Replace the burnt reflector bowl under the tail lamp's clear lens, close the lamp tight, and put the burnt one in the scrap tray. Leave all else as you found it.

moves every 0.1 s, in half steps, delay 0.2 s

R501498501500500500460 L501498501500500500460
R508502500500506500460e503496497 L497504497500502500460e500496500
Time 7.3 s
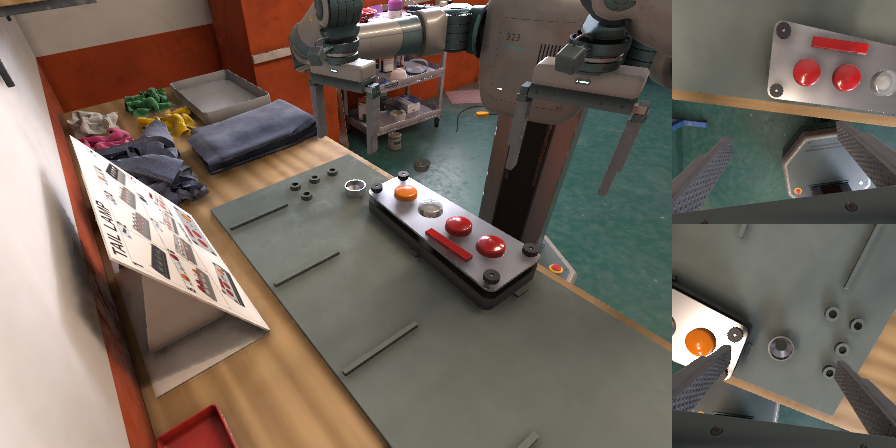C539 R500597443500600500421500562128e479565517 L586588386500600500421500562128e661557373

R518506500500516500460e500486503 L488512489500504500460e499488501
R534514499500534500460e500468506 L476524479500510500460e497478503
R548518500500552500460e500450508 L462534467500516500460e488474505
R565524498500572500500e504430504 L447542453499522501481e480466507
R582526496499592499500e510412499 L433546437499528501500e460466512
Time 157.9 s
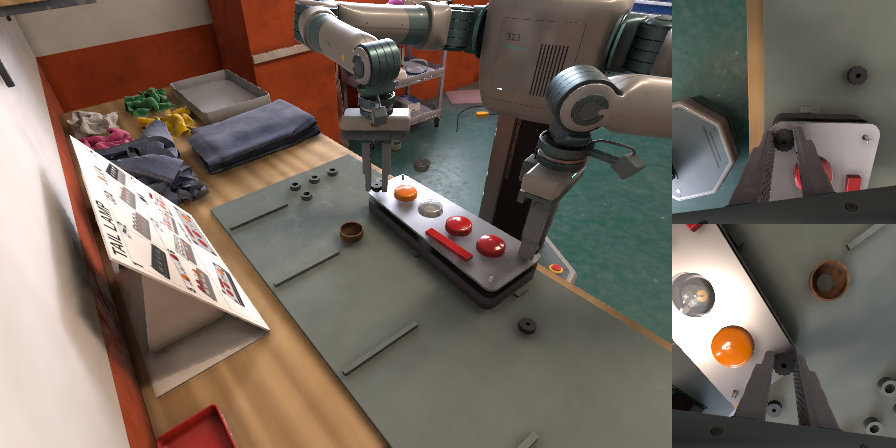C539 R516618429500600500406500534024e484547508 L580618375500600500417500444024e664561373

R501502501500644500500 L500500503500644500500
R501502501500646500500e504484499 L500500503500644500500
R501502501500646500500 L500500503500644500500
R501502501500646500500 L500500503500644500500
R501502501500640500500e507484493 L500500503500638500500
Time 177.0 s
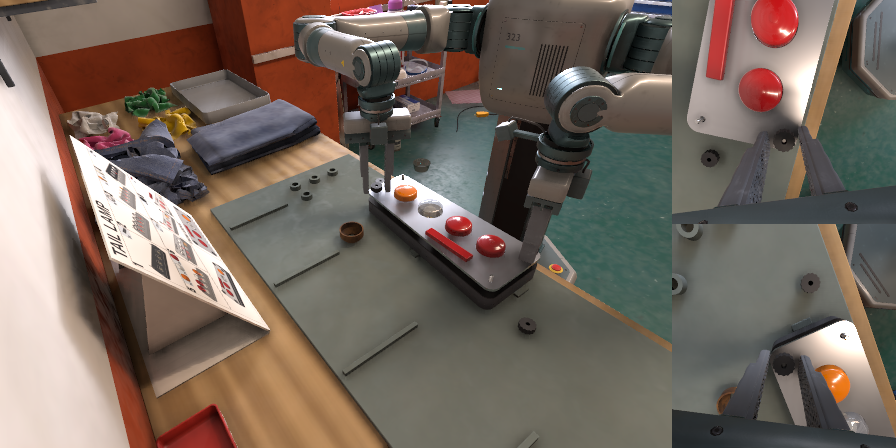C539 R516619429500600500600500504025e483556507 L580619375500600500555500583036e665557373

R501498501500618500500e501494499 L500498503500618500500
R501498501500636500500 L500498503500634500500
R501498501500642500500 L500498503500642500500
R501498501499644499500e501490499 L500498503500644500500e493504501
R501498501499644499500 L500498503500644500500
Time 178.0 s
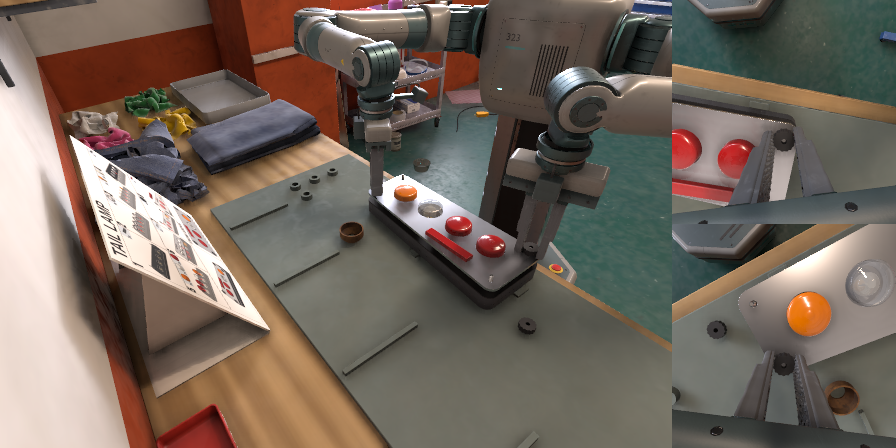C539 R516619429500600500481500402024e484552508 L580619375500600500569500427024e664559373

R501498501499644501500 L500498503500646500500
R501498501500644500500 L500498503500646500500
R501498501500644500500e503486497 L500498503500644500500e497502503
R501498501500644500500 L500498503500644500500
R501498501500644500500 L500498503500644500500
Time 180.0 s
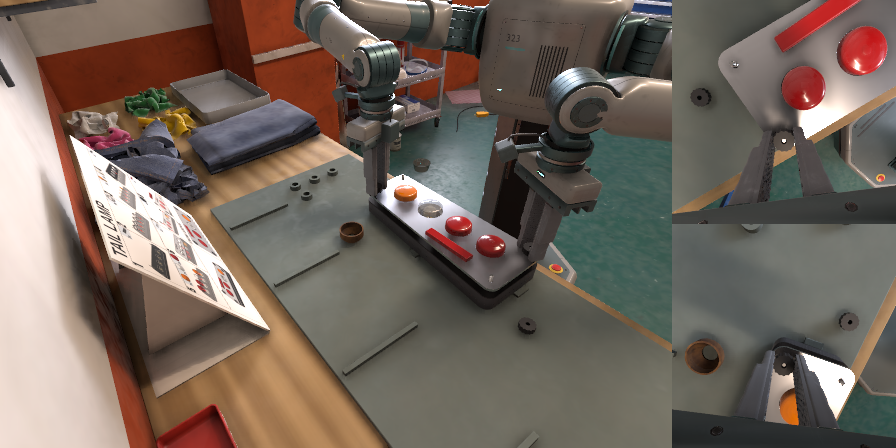C539 R516619429500600500568500573024e486541508 L580619375500600500481500598024e664562373

hold
R500498503500482500515 L500496503500482500514
R500498503500460500512e500504494 L500496503500460500512
R500498503500424500500 L501498501500422500500
R501498501500392500500 L501500501500390500500
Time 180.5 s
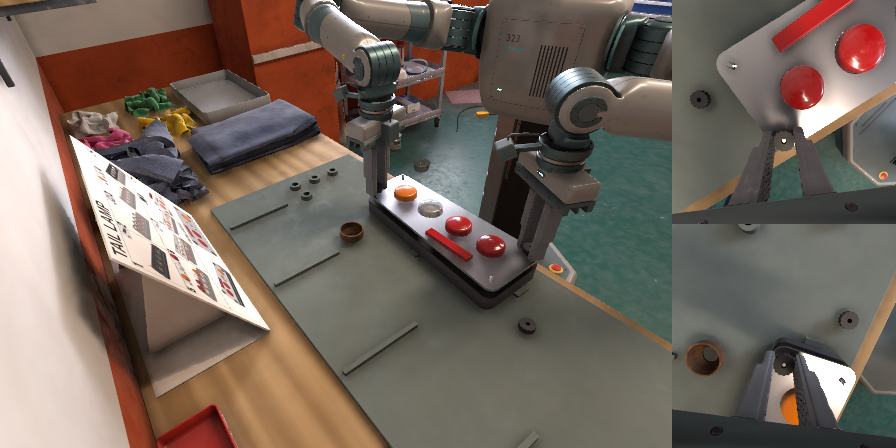C539 R516619429500600500565500576037e486541508 L580619376500600500477500597038e664562373

R501498501500370500500e497520494 L503500500500368500500
R501498501500360500500 L501498501500360500500
R500498503500358500500 L501498501500358500500
R500498503500356500500e497520494 L501498501500356500500
R500498503501356501500 L501498501500356500500
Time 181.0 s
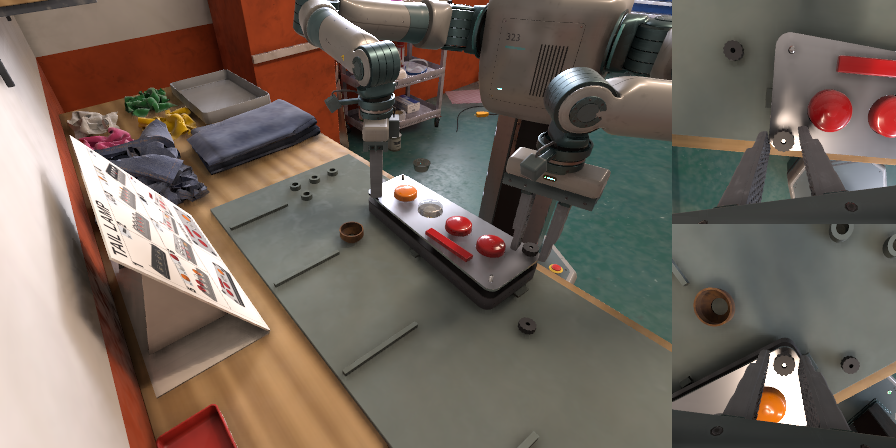C539 R516619429500600500487500599036e485544508 L580619375500600500412500547036e664561373

R501498501500356500500 L500498503500356500500
R503500500500356500500e499518496 L501498501500356500500
R501500501500356500500 L501498501500356500500
R501498501499356501500 L501498501499356501500
R501498501499356501500e499516496 L501496501499356501500e499492501
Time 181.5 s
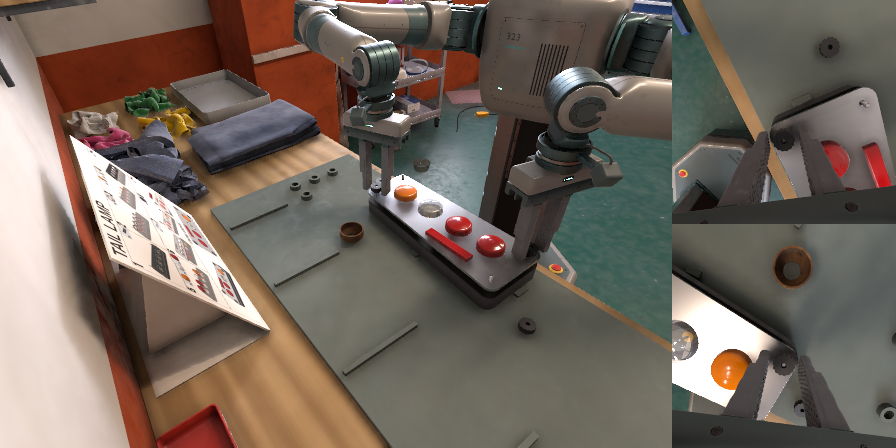C539 R516619429500600500407500536036e484548508 L580619375500600500416500445036e664561373

R503498503500356500500 L500498503499356501500
R501498501501356501500 L500498503500356500500
R501498501501356501500e500514494 L500498503500356500500
R501498501499356501500 L501498501500356500500
R500498503500356500500 L501498501499356501500
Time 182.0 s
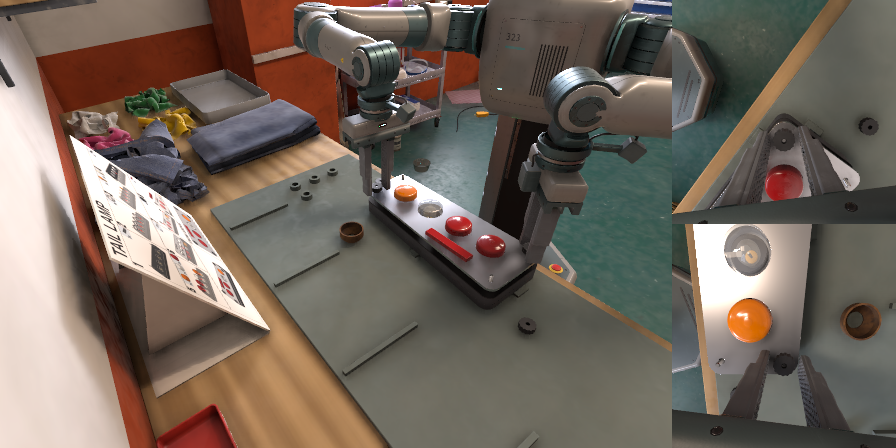C539 R516619429500600500423500436036e484551508 L580619375500600500507500400036e664560373

R500498503500356500500e499514499 L503498503499356501500
R501498501500356500500 L501498501499356501500
R501498501500354500500 L501498501500356500500e496492501
R501498501500354500500e500510497 L501498501500356500500
R500498503500356500500 L500498503500356500500
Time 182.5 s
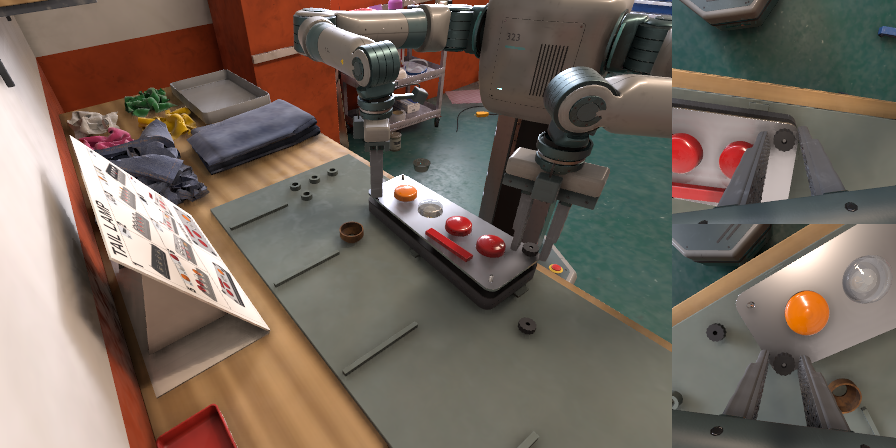C539 R516619429500600500519500402036e483553508 L580619375500600500591500458036e665559373

R501498501500358500500 L500496503500356500500
R501500501500362500500e500512497 L500496503500362500500
R501500501500372500500 L501498501500372500500
R501498501499402499500 L501498501499402501500
R501498501499434499500 L501498501499434501500
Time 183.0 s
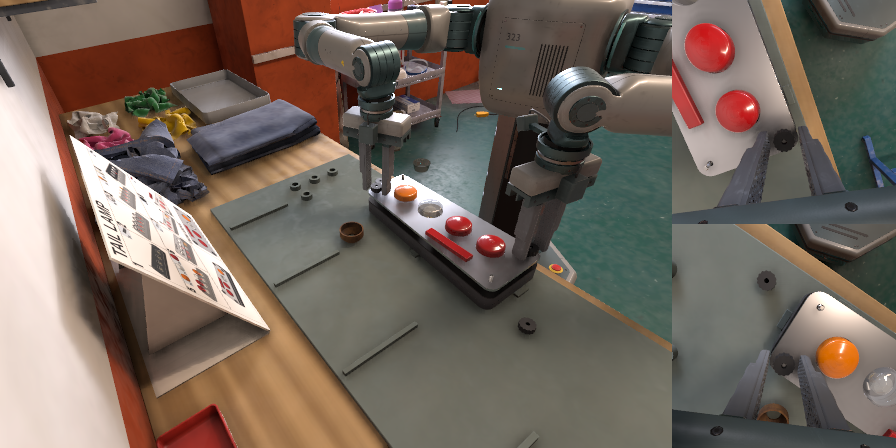C539 R516619429500600500595500468036e483555507 L580619375500600500581500558036e664558373

R501498501500466500500 L501498501500466500500
hold
R501498501
hold
hold
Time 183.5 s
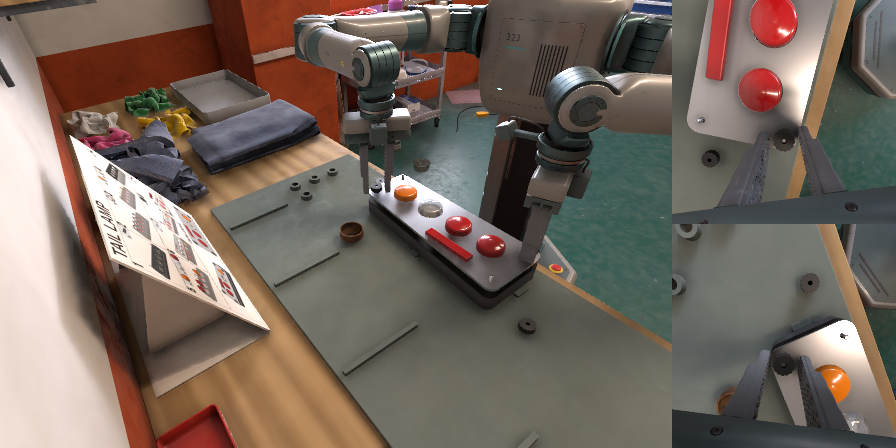C539 R516619429500600500600500506036e483556507 L580619375500600500553500585036e665557373

R500498503500518500464 L500498503500516500464
R500498503499540501500 L501498501500538500500
R501498501499576501500e501492499 L501498501500576500500
R501498501500608500500 L501498501500608500500
R501498501500630500500 L501498501500630500500e500502500
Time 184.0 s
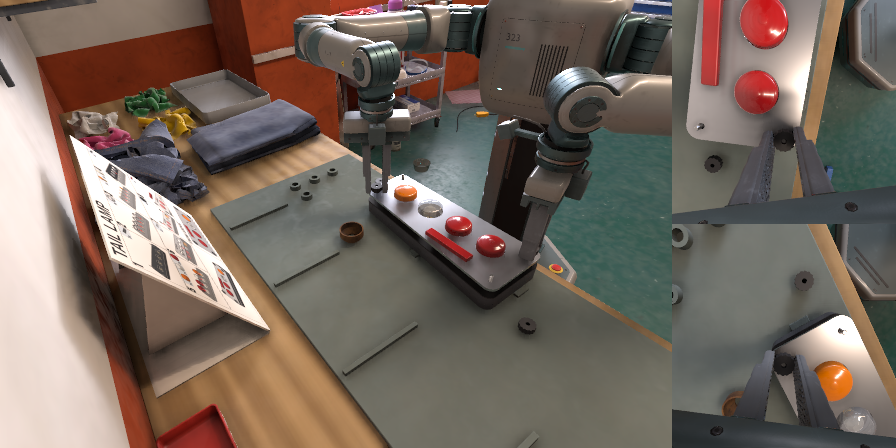C539 R516619429500600500599500486024e483556507 L580619375500600500569500572024e665558373

R501498501500640500500 L501498501500640500500
R501498501500642500500e501492499 L501498501500644500500
R501498501499644501500 L501498501500644500500
R501498501499644501500e503486497 L501498501500644500500
R501498501500644500500 L500498503500644500500
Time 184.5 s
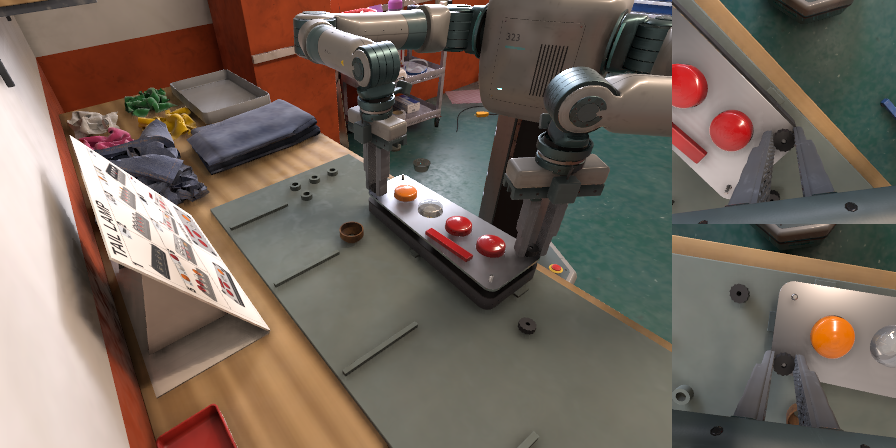C539 R516619429500600500541500409024e483554508 L580619375500600500598500480024e665558373

R501498501500644500500 L500498503500644500500
R501498501499644501500e503488497 L500498503500644500500
R501498501499644501500 L500498503500644500500
R501498501499644501500 L500498503500646500500
R501498501500644500500e503490497 L500498503500646500500
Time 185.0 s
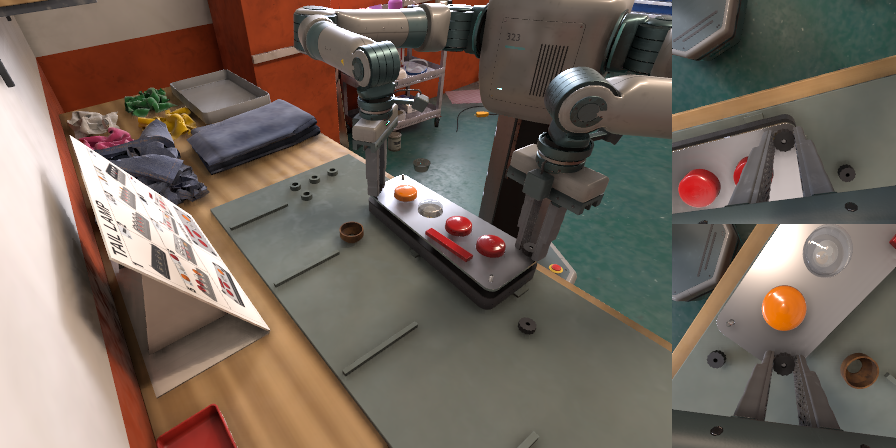C539 R516619429500600500440500420024e484551508 L580619375500600500530500405024e665560373

R501498501500644500500 L500498503500644500500
R501498501499644501500 L500498503500644500500e493498501
R501498501499644501500e504486496 L500498503500644500500
R501498501500646500500 L500498503500644500500
R501498501500646500500 L500498503500644500500
